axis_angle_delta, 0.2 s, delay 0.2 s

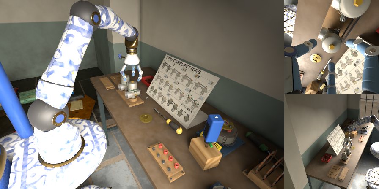R 500 281 1011, 0 0 -100, 100 -7 0, 75, tips 0 -46 147, 40 23 146, -40 23 146. Base. Camera 118 -483 1410, 44 73 -52, 86 -50 2

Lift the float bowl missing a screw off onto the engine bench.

position: 0.0 -0.1 -0.8; rotation: -0.39 -0.68 0.62 0.3; gripper: 7.6; thumb: 0.0 0.0 0.0; index: 0.0 0.0 0.0
base: 0.0 0.0 0.0
